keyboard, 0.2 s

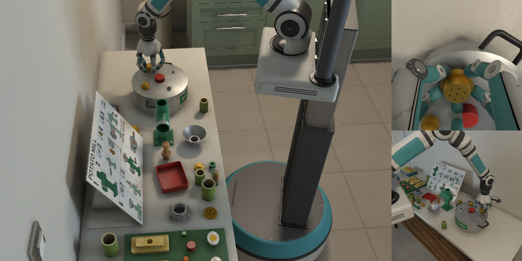R -192 1257 1645, 0 100 0, 84 0 -55, 41, tips 0 -28 146, 28 -8 147, 17 24 147, -16 23 146, -27 -8 147. Base. Camera 1380, 0 71 71, 100 -1 0

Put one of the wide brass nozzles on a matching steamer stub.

> f3 e8 x15
